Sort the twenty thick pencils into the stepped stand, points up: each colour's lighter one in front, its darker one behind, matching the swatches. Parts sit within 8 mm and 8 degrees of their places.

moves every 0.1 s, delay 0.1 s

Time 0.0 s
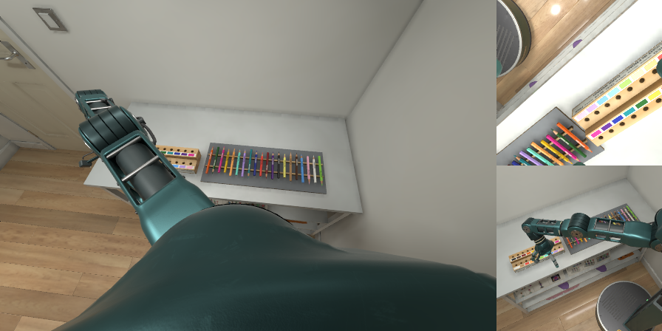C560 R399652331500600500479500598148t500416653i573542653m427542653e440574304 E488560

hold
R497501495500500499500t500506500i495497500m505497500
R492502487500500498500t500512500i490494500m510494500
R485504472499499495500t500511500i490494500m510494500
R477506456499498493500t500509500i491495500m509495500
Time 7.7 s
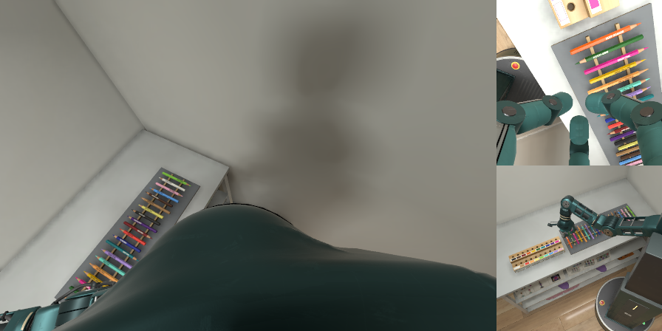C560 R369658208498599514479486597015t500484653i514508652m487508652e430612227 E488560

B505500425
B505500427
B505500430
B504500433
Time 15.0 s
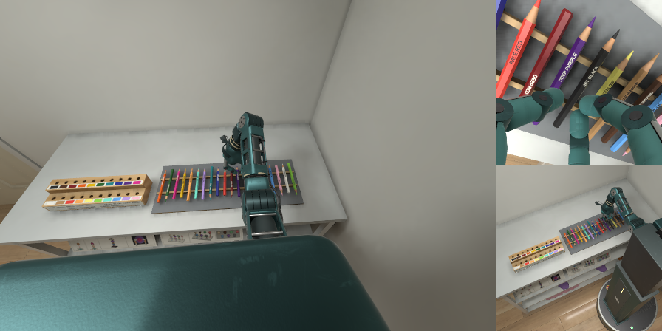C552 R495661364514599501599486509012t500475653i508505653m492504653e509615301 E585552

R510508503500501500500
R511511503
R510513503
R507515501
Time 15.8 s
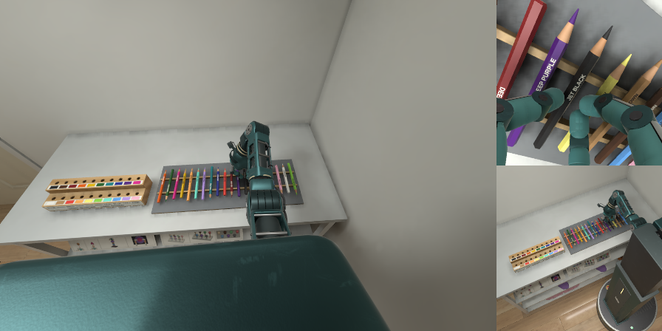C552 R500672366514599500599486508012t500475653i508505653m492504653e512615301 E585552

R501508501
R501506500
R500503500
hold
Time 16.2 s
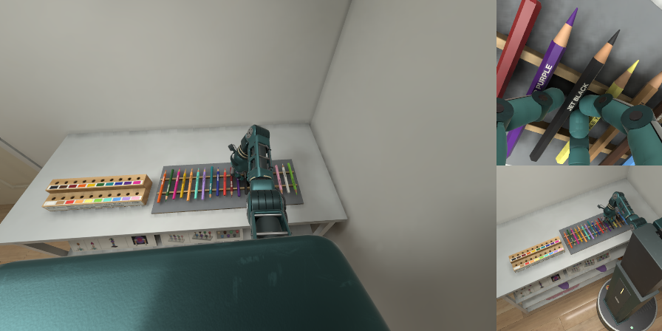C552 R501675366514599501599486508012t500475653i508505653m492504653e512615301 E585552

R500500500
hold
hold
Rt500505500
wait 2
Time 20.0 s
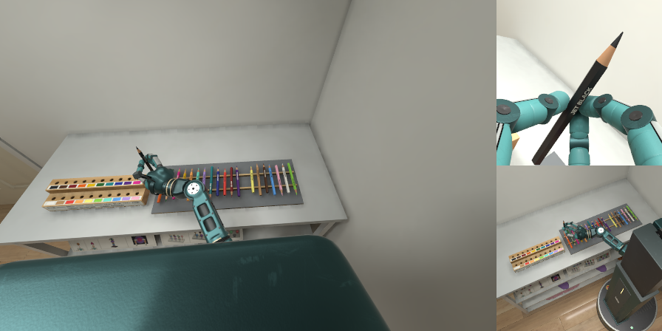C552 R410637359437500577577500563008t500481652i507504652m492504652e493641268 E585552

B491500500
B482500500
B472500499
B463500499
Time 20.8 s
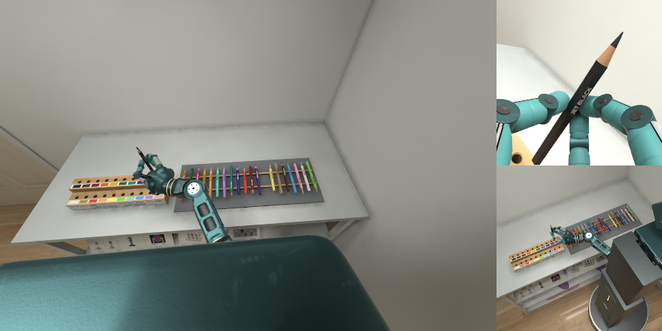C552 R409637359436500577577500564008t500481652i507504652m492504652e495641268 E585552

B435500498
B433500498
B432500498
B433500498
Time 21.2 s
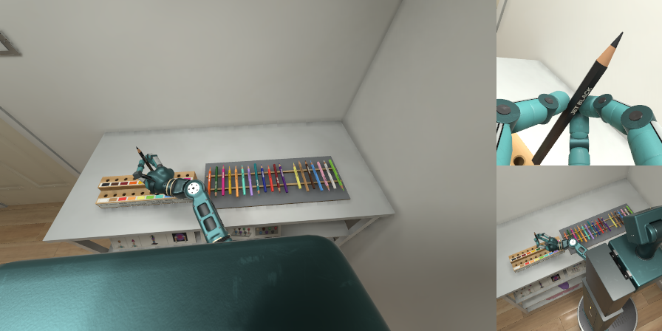C552 R410637359436500577577500564008t500481652i507504652m492504652e496641268 E585552

B436500498
B440500498
B444500499
B450500499
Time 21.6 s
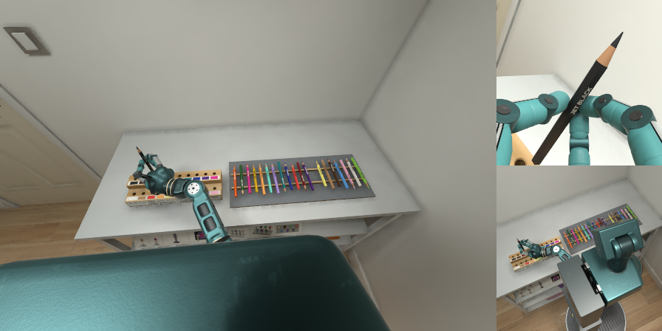C552 R410637359436500577577500564008t500481652i507504652m492504652e496641268 E585552

B457500499
B466500499
R502499500 B475500499
B484500500
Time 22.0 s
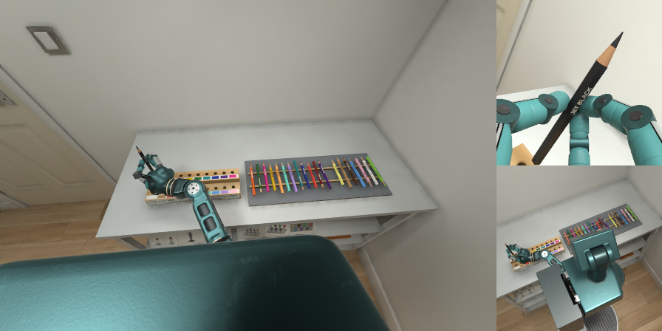C552 R410637359437500577577500563008t500481652i507504652m492504652e493641268 E585552

B493500500
hold
hold
R502502500
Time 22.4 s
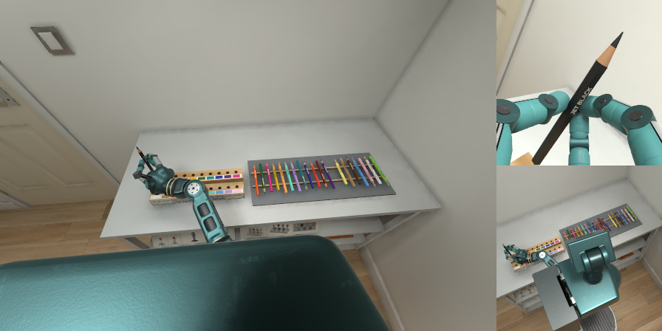C552 R410637359436500577577500564008t500481652i507504652m492504652e492641268 E585552

R502505500
R502507500
R502506500
R502504500
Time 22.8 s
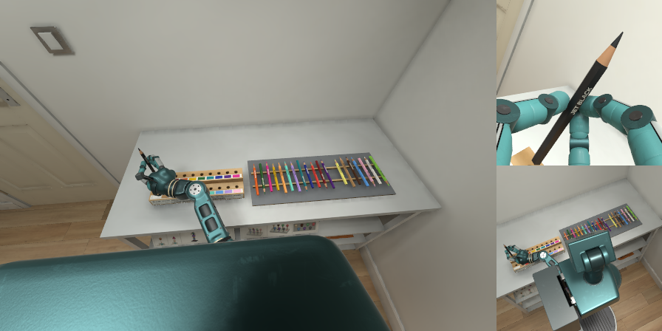C552 R411639359436500577577500564008t500481652i507504652m492504652e493641268 E585552

hold
hold
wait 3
R499499500
hold
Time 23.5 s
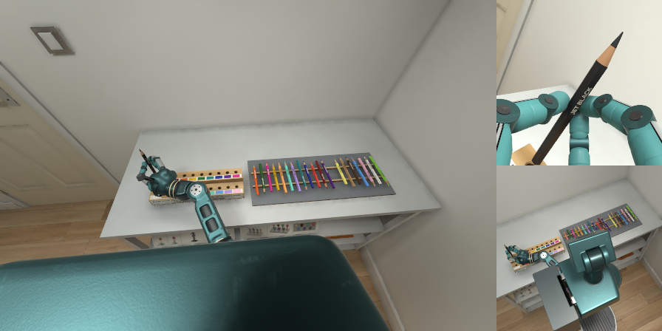C552 R411640359436500577577500564008t500481652i507504652m492504652e493641268 E585552

hold
hold
R499507500
R498514501
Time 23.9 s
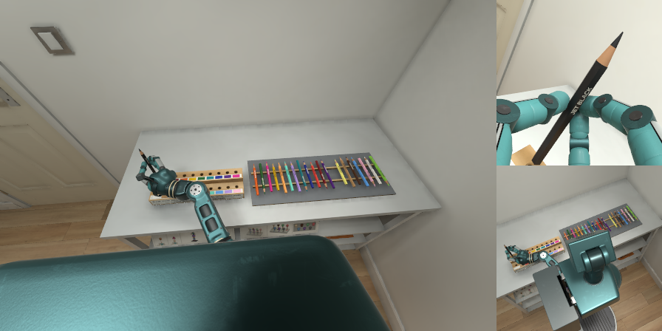C552 R411640359436500577577500564008t500481652i507504652m492504652e493641268 E585552

R499513501
R500509500
R500509500
R500511500
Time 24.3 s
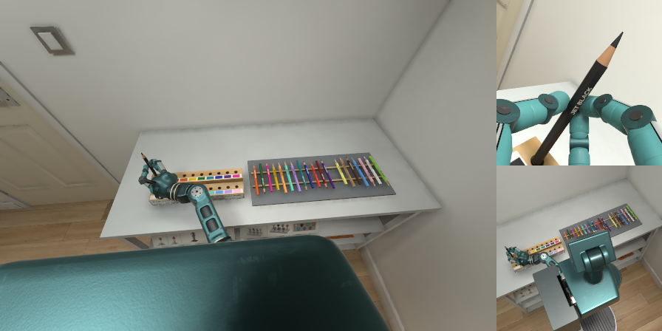C552 R410646359436500577577500564008t500481652i507504652m492504652e493641268 E585552

R500512500
R500513500
R500513500
R500510500
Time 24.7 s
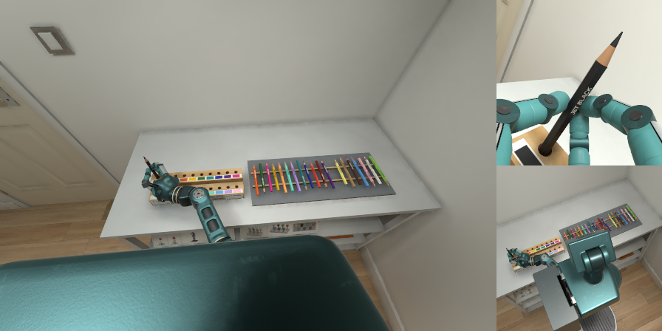C552 R410652359437500577577500563008t500481652i507504652m492504652e492640269 E585552

R500505500
hold
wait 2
Rt500490500i500500501m501500501
Rt500485499
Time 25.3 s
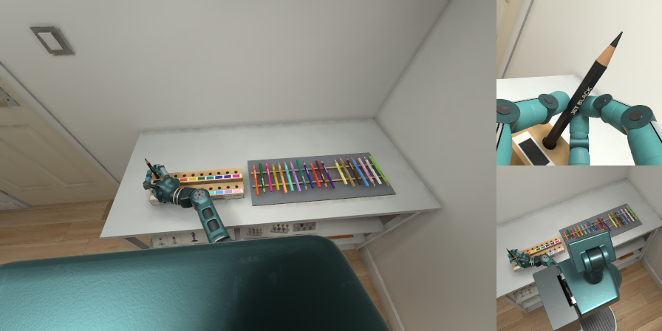C552 R410653359436500577577500564008t500481652i507504652m492504652e492640269 E585552

Rt500485499m501499501
Rt500496500m501500500
Rt500505501i499500499
Rt500508501m500500499
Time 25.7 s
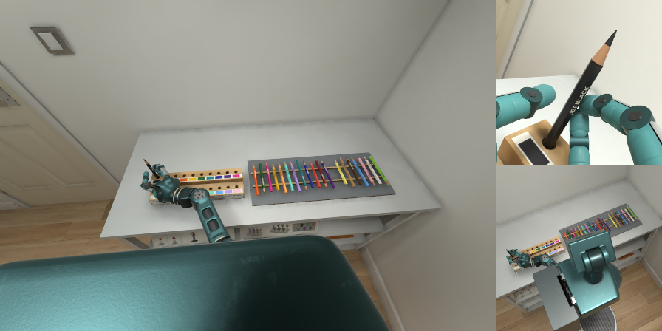C552 R410653359436500577577500564017t500467652i508505653m493504654e492640269 E585552

hold
hold
hold
R505500495
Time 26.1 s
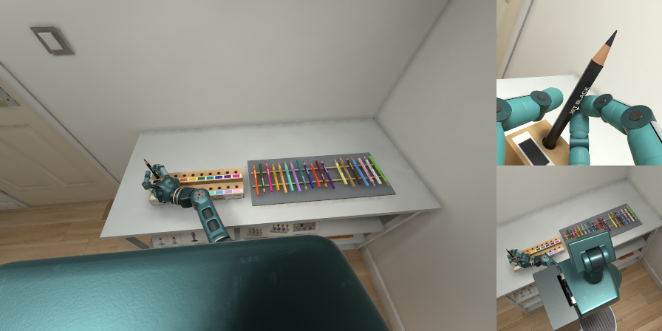C552 R410653359436500577577500564013t500474652i508504653m492505653e492640269 E585552

R511498490
R520495486498500499500
R527491487495499498500
R533490498489497496500
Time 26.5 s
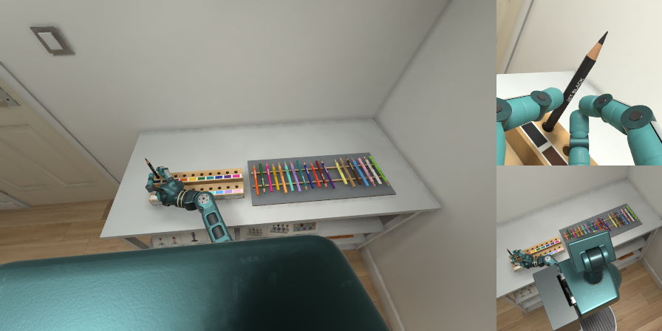C552 R418651354436504577577501564013t500474652i508504653m492505653e498645262 E585552

R539492512482497493500
R544499521476500489500
R547505525471503485500
R550508524469506482500
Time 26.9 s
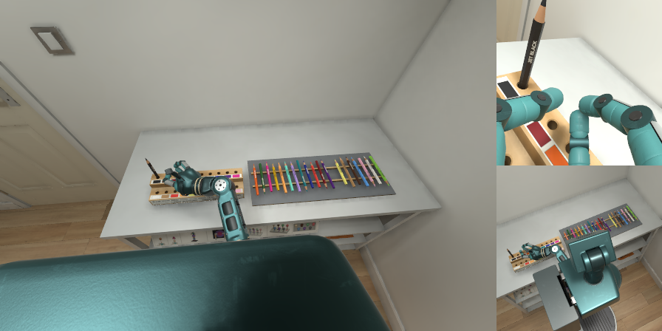C552 R437651361439539569577511562013t500474652i508504653m492505653e503642270 E585552

R553507521468509480500
R554505516468512479500
R553503512468514479500
R552500508469516479500
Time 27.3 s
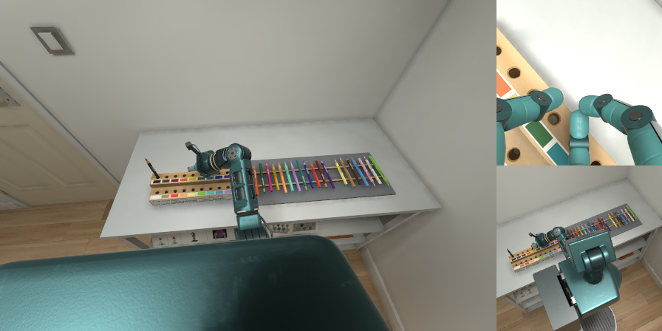C552 R458655367463578550588512546013t500474652i508504653m492505653e505634282 E585552

R551498504471517478500
R548496499474518479500
R544495496477517480500
R533496495483513485500
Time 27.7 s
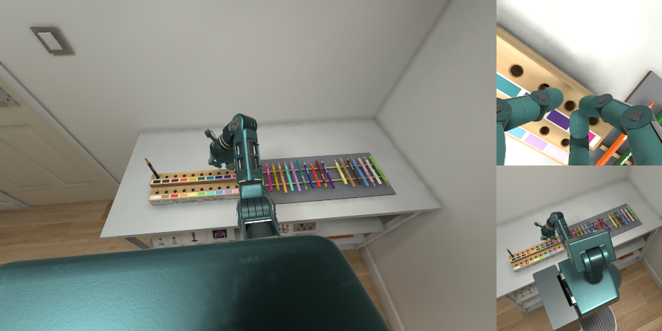C552 R484654367505599512598493516013t500474652i508504653m492505653e506615300 E585552

R521496496489509490500
R510498498
R503499499499501499500
hold
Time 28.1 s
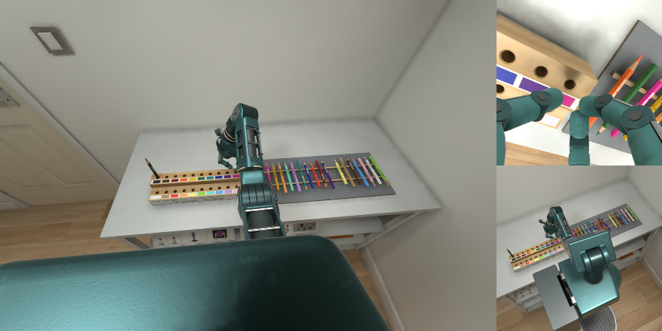C552 R490653366514599501599486509013t500474652i508504653m492505653e506611303 E585552

hold
hold
hold
R499501500
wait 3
B501500500
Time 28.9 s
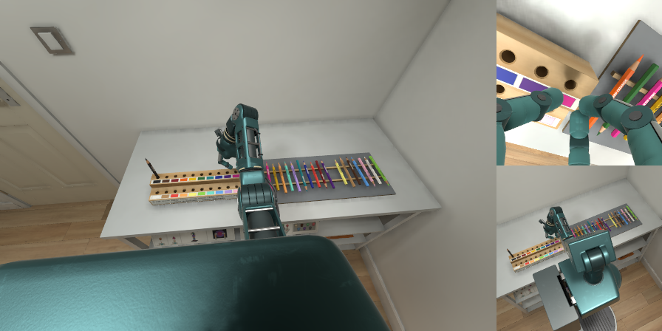C552 R490654366514599501599486509013t500474652i508504653m492505653e506611303 E585552

B507500500
B515500500
R502500501500500500500 B524500500
B532500500
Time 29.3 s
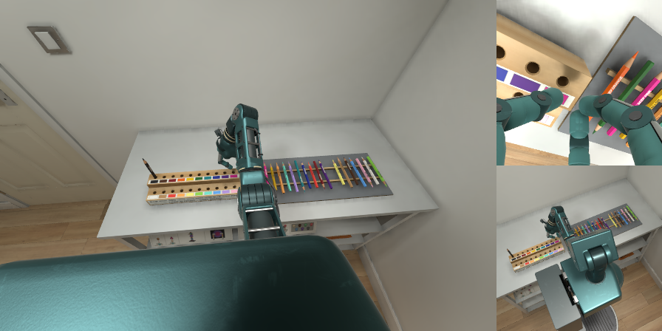C552 R490654366514599501599486509013t500474652i508504653m492505653e506611303 E585552

B539500500
B545500500
B551500500
B556500500
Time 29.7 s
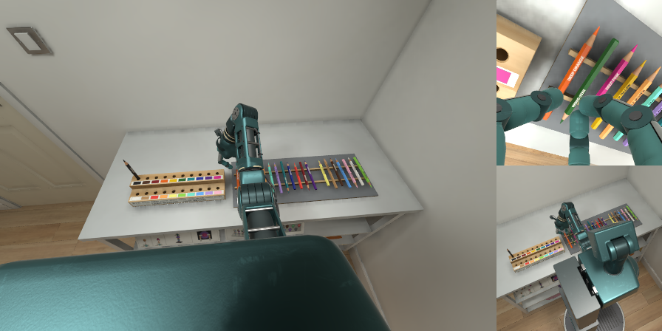C552 R490654366514599501599486509013t500474652i508504653m492505653e507611303 E585552

B561500500
B565500500
B567500500
B569500500
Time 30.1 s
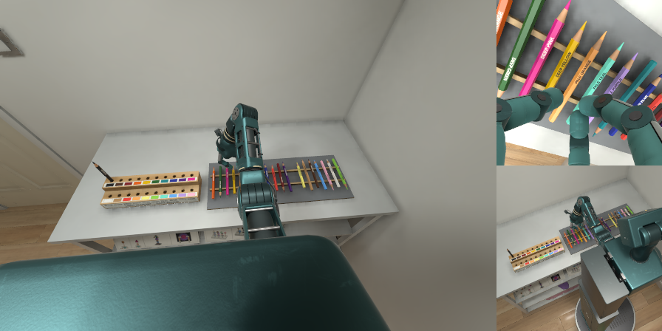C552 R490654366514599501599486509013t500474652i508504653m492505653e506611303 E585552

B570500500
B569500500
B568500500
B566500500
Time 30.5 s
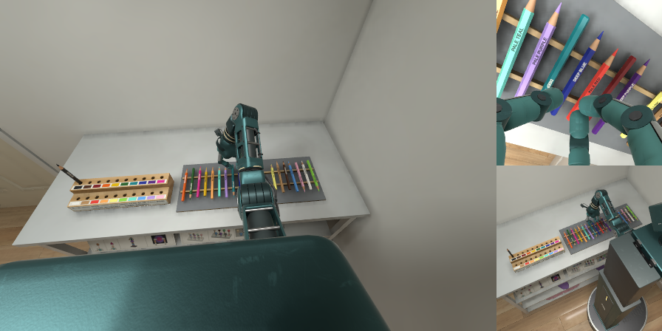C552 R490654366514599501599486509013t500474652i508504653m492505653e502611303 E585552

B563500500
B559500500
B553500500
B548500500
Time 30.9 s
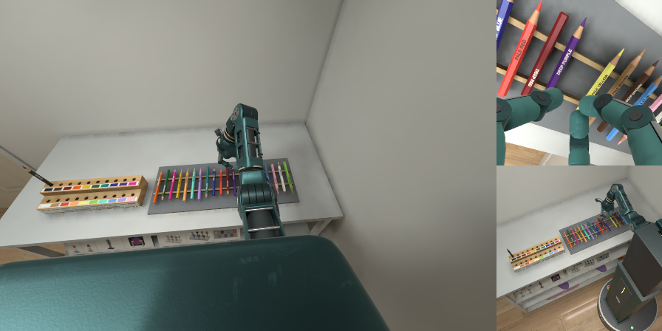C552 R490654366514599501599486509013t500474652i508504653m492505653e506611303 E585552

B542500500
B535500500
B527500500
B519500500
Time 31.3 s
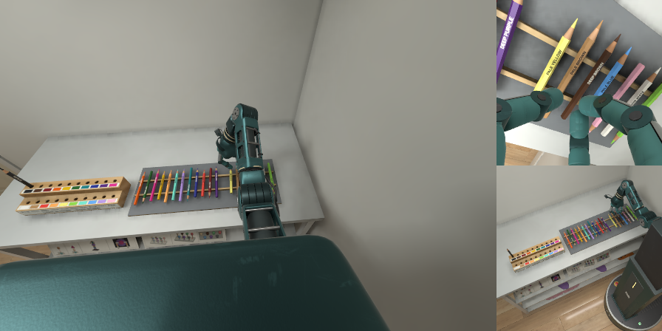C552 R490654366514599501599486509013t500474652i508504653m492505653e505611303 E585552

B511500500
hold
hold
R500505500 B500500500
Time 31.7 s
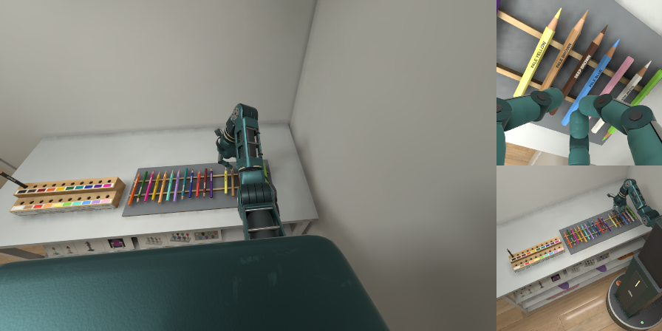C552 R490654366514599501599486509013t500474652i508504653m492505653e506611303 E585552

R502512500
R505520501
R506525501500501500500
R504522500
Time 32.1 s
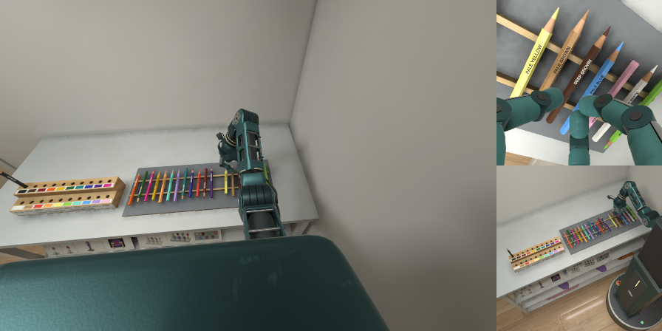C552 R491662366514599501599486509013t500474652i508504653m492505653e507613302 E585552

R502515499
R501507499
hold
hold
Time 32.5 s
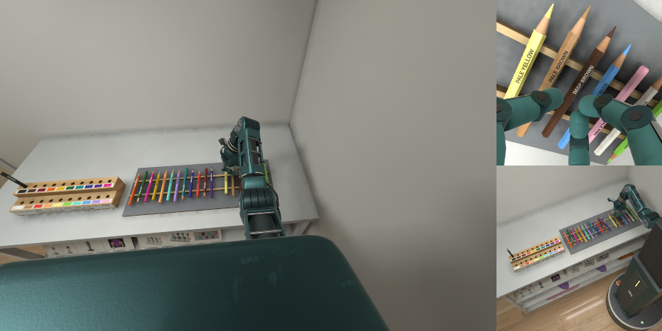C552 R492666366514599501599486508013t500474652i508504653m492505653e507614301 E585552

hold
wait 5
R503502501500501500500
R506505501
R505507501500501501500
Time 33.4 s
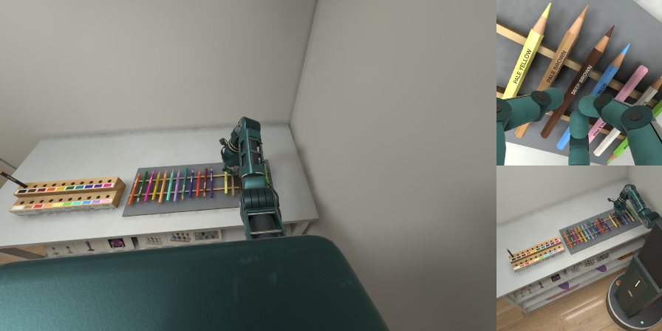C552 R493667366514599501599486508013t500474652i508504653m492505653e508614301 E585552

R503509501
R503511501
R502513500
R502511500
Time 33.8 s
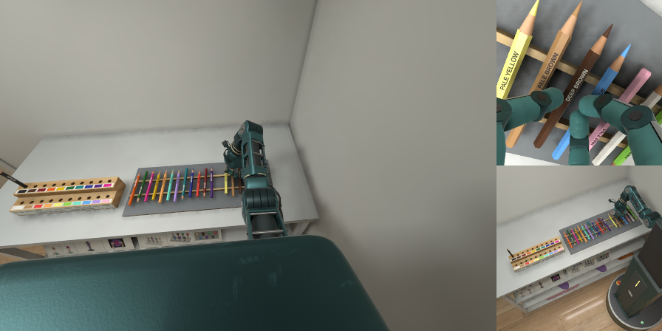C552 R495672367513599501599487507013t500474652i508504653m492505653e509614301 E585552

R501508500
R501505500
R500503500
hold
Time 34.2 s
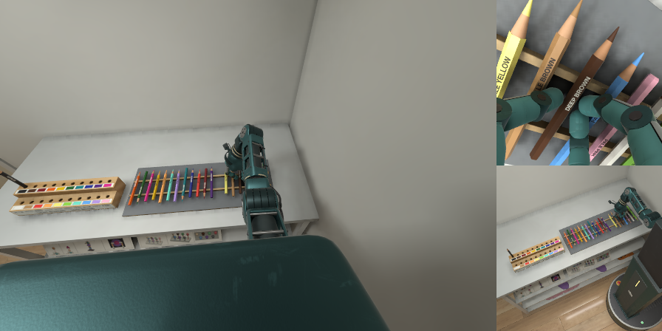C552 R495674367513599501599487507013t500474652i508504653m492505653e509614301 E585552

hold
hold
Rt500506500
hold
hold
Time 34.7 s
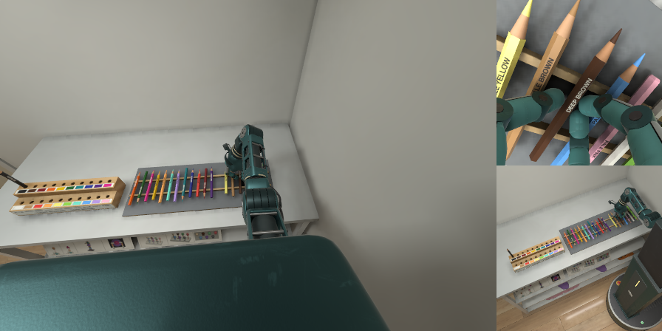C552 R495675367513599501599487507011t500477652i508504653m492505653e509614301 E585552

Rt500504500
Rt500506499m501499499
Rt500507499i498499499m502499499
Rt500508498m503498499
Rt500507497i497498498
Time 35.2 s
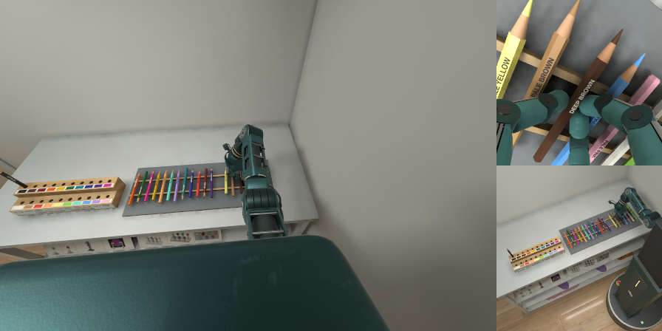C552 R495674367513599501599487507009t500481653i508505653m492505653e509614301 E585552

Ri496498498m504498498
hold
hold
R500492500
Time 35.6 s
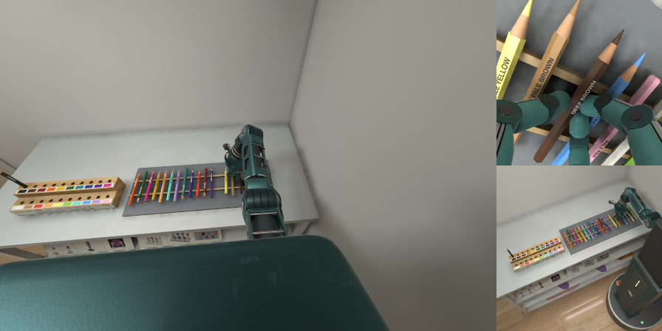C552 R495675367513599501599487507008t500481653i508504653m492504653e509614301 E585552

R497483500
R488476502503496503500
R476475504508492508500
R459480506514486514500
